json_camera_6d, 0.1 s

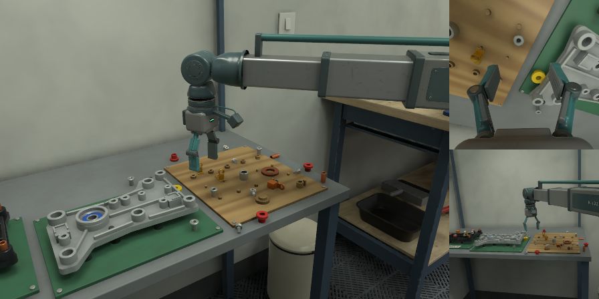R -51 28 881, 1 92 38, -51 34 -79, 69. Base. Camera 464, -1 -92 -38
{"arm": {"position": [-0.051, 0.028, 0.881], "rotation": [0.862, 0.185, -0.473, -0.508, 0.335, -0.794], "gripper": 0.069}, "base": [0.000, 0.000, 0.000]}

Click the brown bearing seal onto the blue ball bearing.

{"arm": {"position": [0.017, 0.021, 0.933], "rotation": [0.766, 0.244, -0.595, -0.643, 0.306, -0.702], "gripper": 0.069}, "base": [0.000, 0.000, 0.000]}
